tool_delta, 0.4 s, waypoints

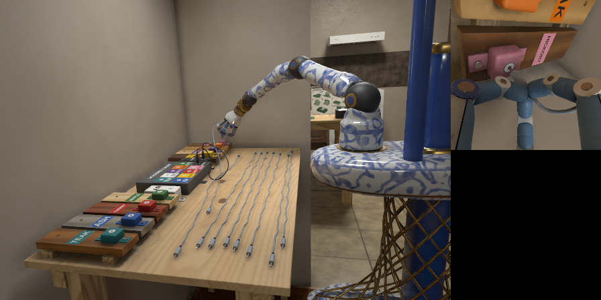R -37 299 1665, -60 73 34, -61 -69 40, 2, tips 0 -7 130, 10 4 133, -9 4 133. Base. Camera 395, -1 23 97, 100 6 0

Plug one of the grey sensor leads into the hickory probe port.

R500492508500500500498t500508495i484492487m517491486 B500500500
